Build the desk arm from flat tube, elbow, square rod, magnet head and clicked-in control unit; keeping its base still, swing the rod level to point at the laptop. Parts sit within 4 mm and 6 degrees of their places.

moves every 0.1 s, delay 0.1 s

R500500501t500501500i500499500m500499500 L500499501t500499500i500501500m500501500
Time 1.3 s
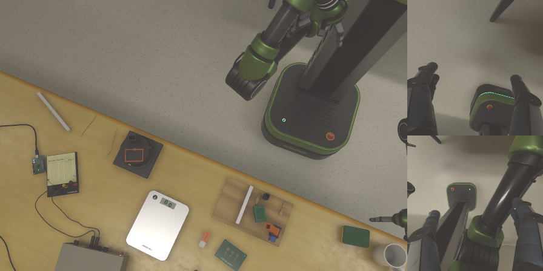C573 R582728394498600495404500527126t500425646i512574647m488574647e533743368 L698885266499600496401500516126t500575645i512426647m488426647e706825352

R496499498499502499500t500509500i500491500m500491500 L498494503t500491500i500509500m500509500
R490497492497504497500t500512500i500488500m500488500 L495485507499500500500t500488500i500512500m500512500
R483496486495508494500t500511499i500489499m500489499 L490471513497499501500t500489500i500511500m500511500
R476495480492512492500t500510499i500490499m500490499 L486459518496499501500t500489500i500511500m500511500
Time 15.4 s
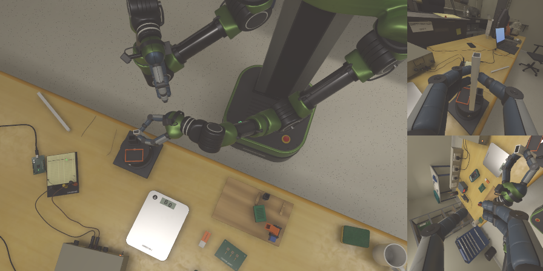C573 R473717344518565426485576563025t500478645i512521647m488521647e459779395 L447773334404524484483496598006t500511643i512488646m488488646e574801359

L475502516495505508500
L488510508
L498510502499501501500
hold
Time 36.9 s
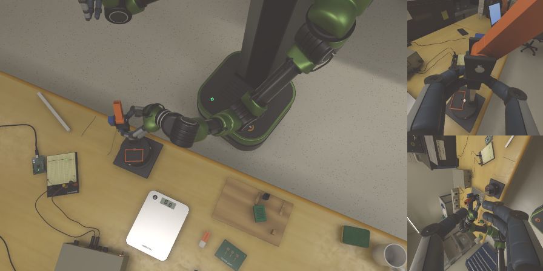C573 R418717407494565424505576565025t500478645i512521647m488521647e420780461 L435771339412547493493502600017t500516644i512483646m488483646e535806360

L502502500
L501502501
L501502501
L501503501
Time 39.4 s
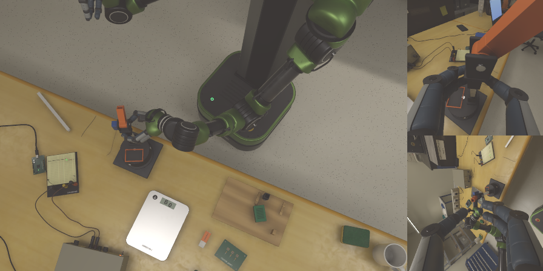C573 R418717407494565424505576565025t500478645i512521647m488521647e420780460 L435783339412547493493502600022t500520644i512480647m488480647e540811364

hold
Lt500502500i500497500m500497500
Lt500502501
Lt500502501
Lt500502501
Lt500502500
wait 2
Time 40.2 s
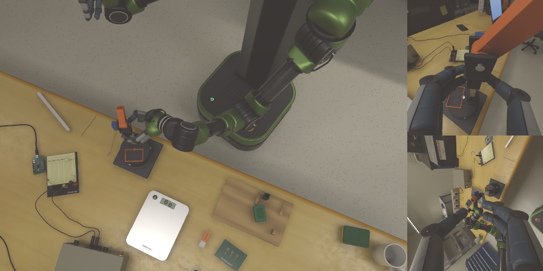C573 R418717407494565424505576565025t500478645i512521647m488521647e420780461 L435783339412547493493502600031t500525645i512476647m488476647e540811364

hold
R499500499499500498500 L511494501t500504500i500496500m500496500
R496501499498499495500 L521489501t500500501i500499500m500499500
R492502497497498489500 L527487498500499500500t500499500
R488502496496497484500 L528488493500498499500i500502500m500502500
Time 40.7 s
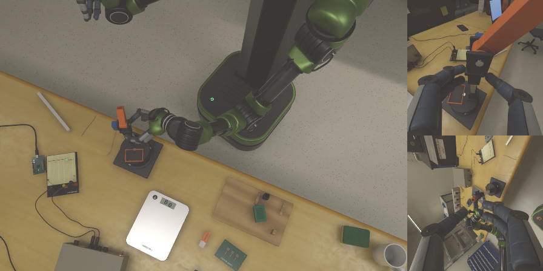C573 R417717406499564423509577563025t500478645i512521647m488521647e421781461 L441780339412547493493502600034t500526646i512475647m488475647e542812363

R483502494495496478500 L529491482501496498500i500501500
R479503493493494473500 L532494469501494496500m500501500
R478502492491493469500 L535497457501491495500
R478502491489493468500 L537499451502489494500
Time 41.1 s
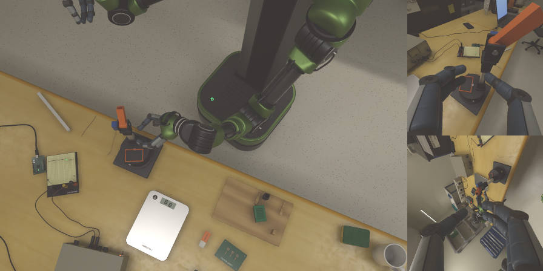C573 R410718403524553419530575559025t500478645i512521647m488521647e423785462 L451778329415551487486501599032t500525645i512476647m488476647e545812359

R479501491489494468500 L538500449502488494500
R480501491489494468500 L538501448502487493500
R481501491488493468500 L537501447501487493500
R482501491487492468500 L535500446502487493500
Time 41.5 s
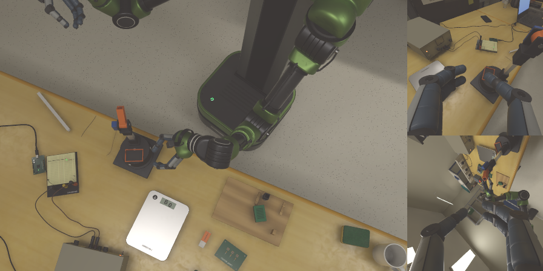C573 R402718400548527416554566552025t500478645i512521647m488521647e426790461 L465779310422558476471500596032t500525645i512476647m488476647e550810351

R483502491487492468500 L532499448502488494500
R484503491487492468500 L528498452501490494500
R485503491487492469500 L521498462500493496500
R485504492487492469500 L515498474500495497500
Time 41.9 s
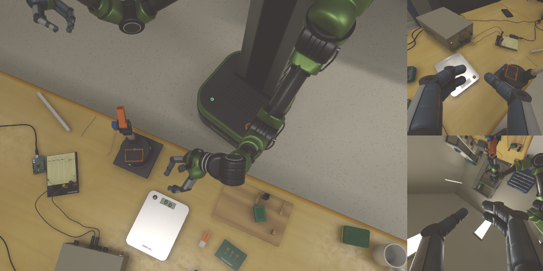C573 R397718397560496420570551550025t500478645i512521647m488521647e429795459 L474778294429563468460501592032t500525645i512476647m488476647e553807345

R485505492487491469500 L508498486
R486506491487490469500
R487507491486490469500
R488508491486490469500
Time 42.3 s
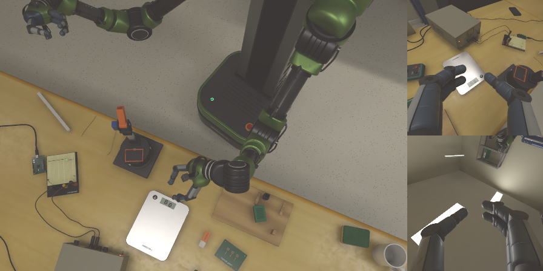C573 R390720394559455433581526553025t500478645i512521647m488521647e437804455 L477778289432565466457502590032t500525645i512476647m488476647e554805341

R488510491486490469500
R489511491486489470500
R490512491486489470500
R490513492486489470500
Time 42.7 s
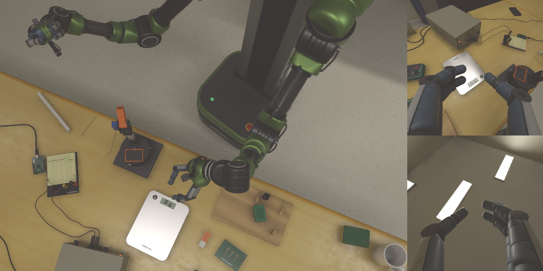C573 R385723391543425450579505561025t500478645i512521647m488521647e445811452 L477778289432565466457502590032t500525645i512476647m488476647e554805341

R490514492486488470500
R491515492485488470500
R491516492485488470500
R492517492485488471500
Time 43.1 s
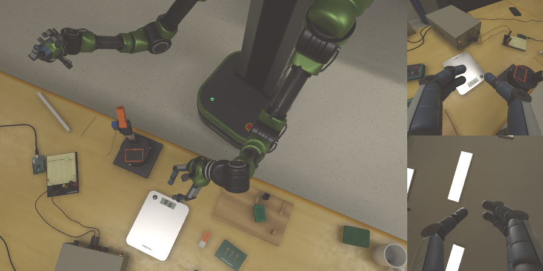C573 R381727389520407468569491571025t500478645i512521647m488521647e452816449 L477778289432565466457502590032t500525645i512476647m488476647e554805341

R492518493485487471500
R492519493484487471500
R492520493484487471500
R493520493484488472500
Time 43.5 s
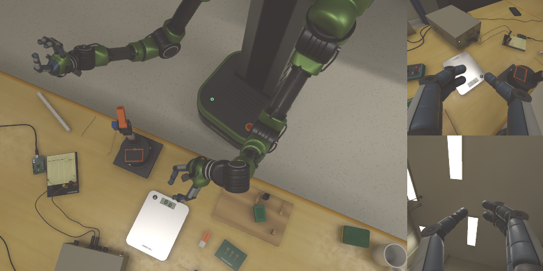C573 R377734386488401488552483584025t500478645i512521647m488521647e461821447 L477778289432565466457502590032t500525645i512476647m488476647e554805341

R492522494484488472500
R493521494485488473500
R495514496489492481500
hold
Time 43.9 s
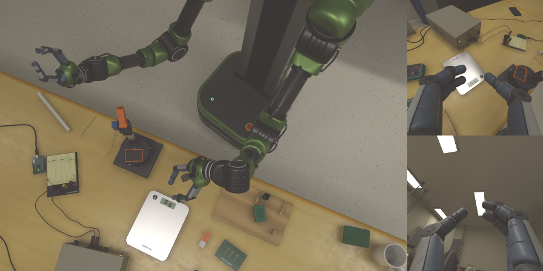C573 R373742384456410502533486594025t500478645i512521647m488521647e468824445 L477778289432565466457502590032t500525645i512476647m488476647e554805341

R500501501
hold
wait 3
R501498501 L501500501
R501497502 L500500501
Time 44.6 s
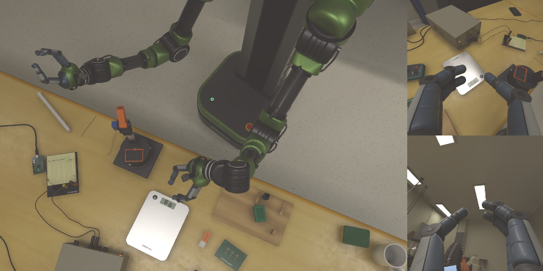C573 R372743384452412504531487594025t500478645i512521647m488521647e469824445 L477778289432565466457502590032t500525645i512476647m488476647e554805341

hold
hold
R501499501
hold
hold
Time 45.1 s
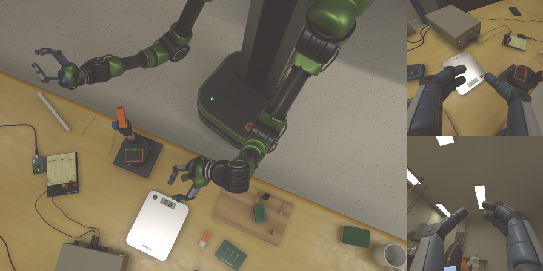C573 R372743384452412504531487594025t500478645i512521647m488521647e469824445 L476778289432565466457502590032t500525645i512476647m488476647e554805342

R498507499493496491500
R495515497487492481500
R493521495483489475500
R493521495483489474500
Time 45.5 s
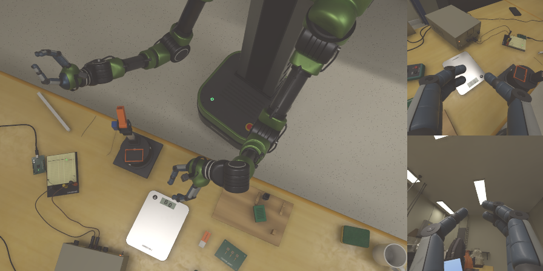C573 R371746384443418508526491596025t500478645i512521647m488521647e471825444 L476778289432565466457502590032t500525645i512476647m488476647e554805342

R492523496483489473500
R492525496483490472500
R491527496482490471500
R491527496482491471500
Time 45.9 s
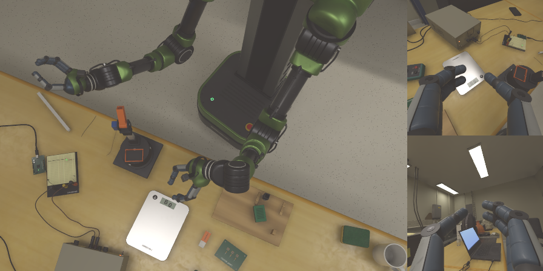C573 R367757382416448514510509599025t500478645i512521647m488521647e474826442 L477778289432565466457502590032t500525645i512476647m488476647e554805342

R490528496481492471500
R490529496481492471500
R490529497482493471500
R490529497482494470500
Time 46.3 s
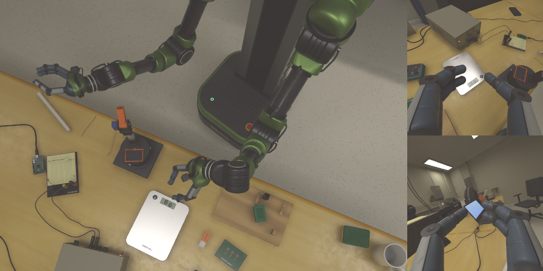C573 R363767380403480512507526596025t500478645i512521647m488521647e474825441 L477778289432564466457502590032t500525645i512476647m488476647e554805342

R490530498483495470500
R489533497483496469500
R488535497484498468500
R488534497485499468500
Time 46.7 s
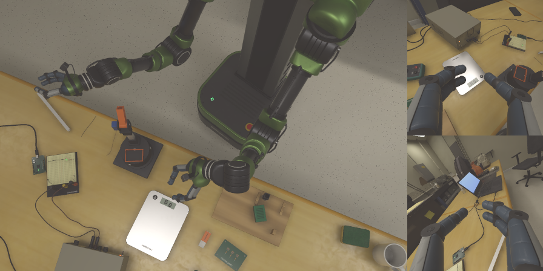C573 R358781378403524505515545588025t500478645i512521647m488521647e469822439 L477778289432564466457502590032t500525645i512476647m488476647e554805342

R488535497486500468500
R488536497487501467500
R487536497488502466500
R487536497490503466500
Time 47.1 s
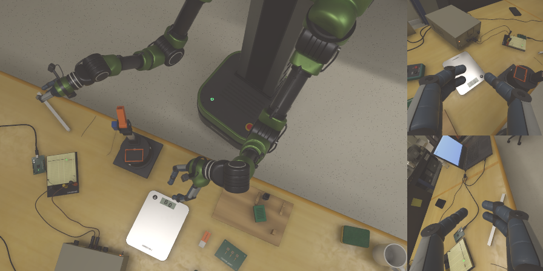C573 R354795377421561498536549579025t500478645i512521647m488521647e460817436 L477778289432564466457502590032t500525645i512476647m488476647e554805342

R487537497492505466500
R488537497494506466500
R488535498497506466500
R489532498499506466500
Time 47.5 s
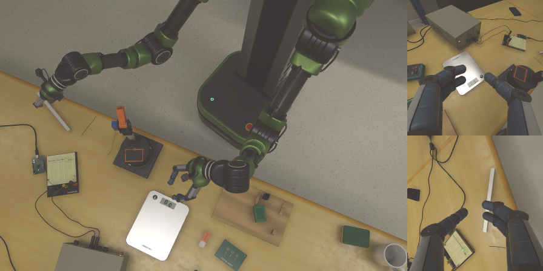C573 R350810375453588494559536572025t500478645i512521647m488521647e448806433 L476778289432564466457502590032t500525645i512476647m488476647e554805342

R491527498501506467500
R494522498502506470500
R497517500503504478500
R500514501503503486500
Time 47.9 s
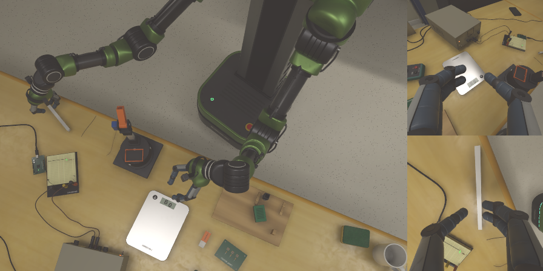C573 R347821374491600498574508567025t500478645i512521647m488521647e436789429 L476778289432565466457502590032t500525645i512476647m488476647e554805342

R501509501
R501504501
R501501500500500500500
R501499500
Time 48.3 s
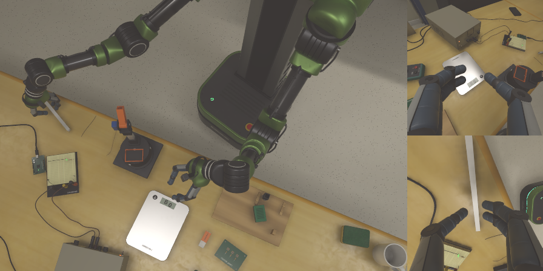C573 R347824375500600500575500566025t500478645i512521647m488521647e434786429 L476778289432565466457502590032t500525645i512476647m488476647e554805342

hold
hold
hold
R502508501
R502517501
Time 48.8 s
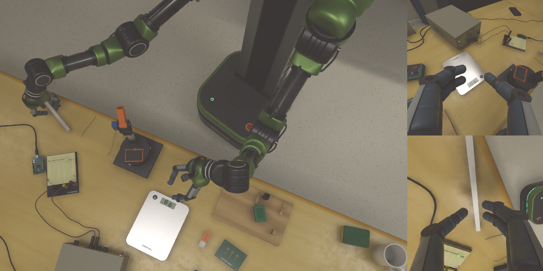C573 R347824374500600500575500566025t500478645i512521647m488521647e434786429 L476778289432565466457502590032t500525645i512476647m488476647e554805342

R502524501
R502524501
R502522501
R502518501
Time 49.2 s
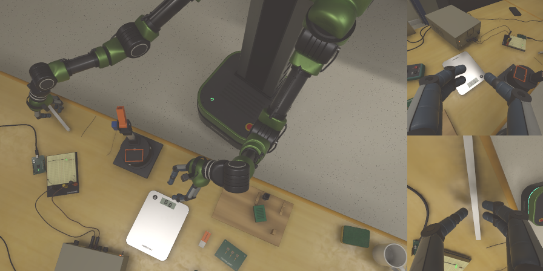C573 R347833375500600500575500566025t500478645i512521647m488521647e435788429 L476778289432565466457502590032t500525645i512476647m488476647e554805342

R502510501
hold
hold
Rt500504500i500496500m500496500
Ri500495500m500495500
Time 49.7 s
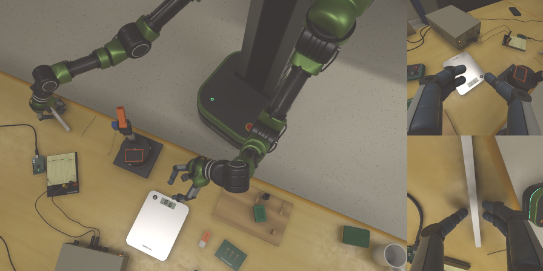C573 R347836375500600500575500566025t500478645i512521647m488521647e436789430 L477778289432564466457502590032t500525645i512476647m488476647e554805342

Rt500505500i500495500
Rt500505500i500495500m500495500
Rt500505500i500495500m500495500
Rt500505500i500495500m500495500
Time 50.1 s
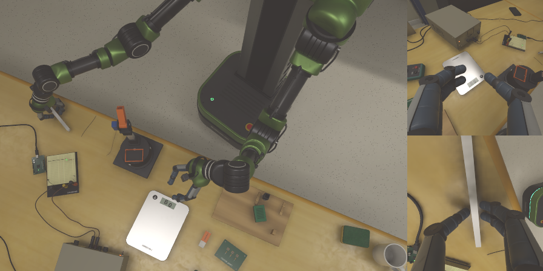C573 R347836375500600500575500566015t500483645i512515647m488516647e436789430 L476778289432565466457502590032t500525645i512476647m488476647e554805342

Rt500505500i500495500m500495500
Rt500505498i500496498m500496498
R501501501500500499500t500517492i500487494m500487494
Rt500527484i500479489m500479489
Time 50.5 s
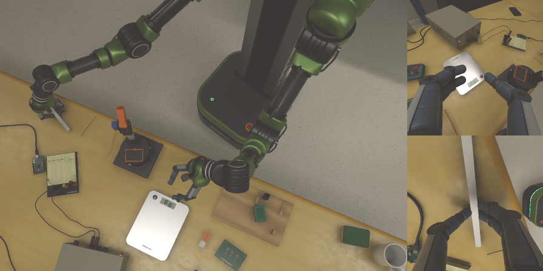C573 R347836375500600500575500566009t500486646i512512647m488512647e436789430 L477778289432564466457502590032t500525645i512476647m488476647e554805342

Rt500529482i500476488m500477488
Ri500476488m500476488
hold
Rt500527484
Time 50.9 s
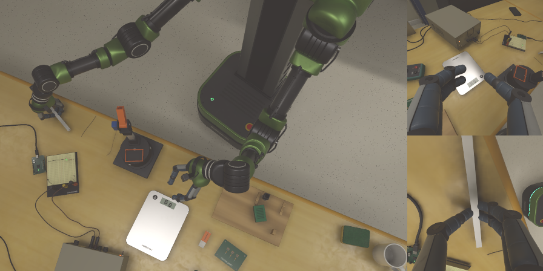C573 R347837375500600500575500566006t500488644i512511646m488512646e435788430 L477778289432564466457502590032t500525645i512476647m488476647e554805342

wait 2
R501492501
R501484501
R501474500
R501470500
R501472500
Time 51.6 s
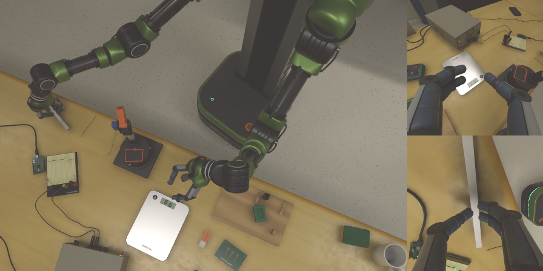C573 R347831375500600500575500566006t500488644i512512646m488512646e435787429 L476778289432565466457502590032t500525645i512476647m488476647e554805342

R502479501
R502487501
hold
hold
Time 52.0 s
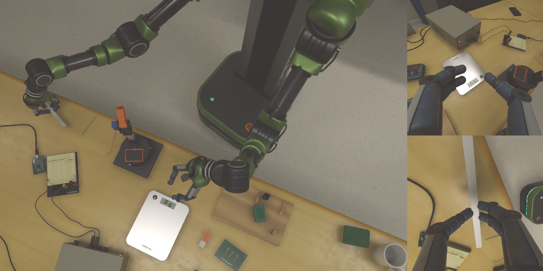C573 R347824375500600500575500566006t500488644i512512646m488512646e434786429 L476778289432565466457502590032t500525645i512476647m488476647e554805342

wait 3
R501499500
hold
hold
R501499500
hold
hold
R504491501500500503500
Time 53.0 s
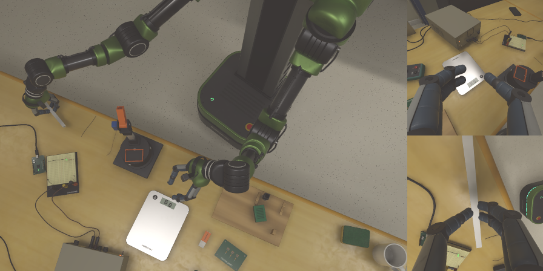C573 R347824374500600500575500566006t500488644i512512646m488512646e434786429 L476778289432565466457502590032t500525645i512476647m488476647e554805342

R508481502500500505500
R515466502501499510500t500526485i500475487m500475487
R520455502502498513500
R526447502503498517500
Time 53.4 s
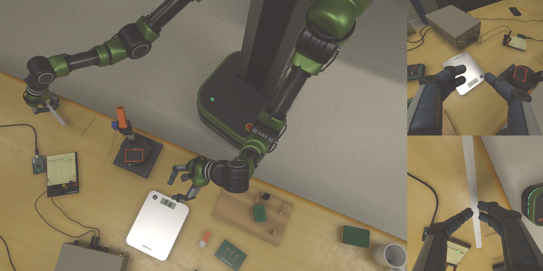C573 R350817375492600500574506567006t500488644i512511646m488512646e438792429 L476778289432565466457502590032t500525645i512476647m488476647e554805342

R530443502503498519500
R535442502503498520500
R537444502504498521500
R538447502504498521500
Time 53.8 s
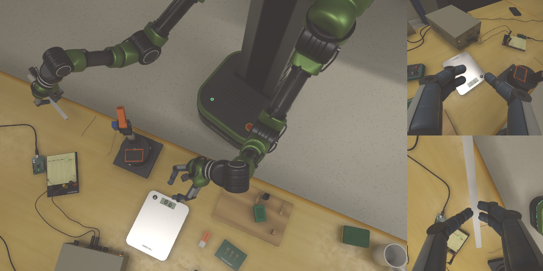C573 R360797375469595503569521569006t500488644i512511646m488511646e447800426 L476778289432565466457502590032t500525645i512476647m488476647e554805342

R539450502504498521500
R541452502504498521500
R543454503504498522500
R544456503504498522500
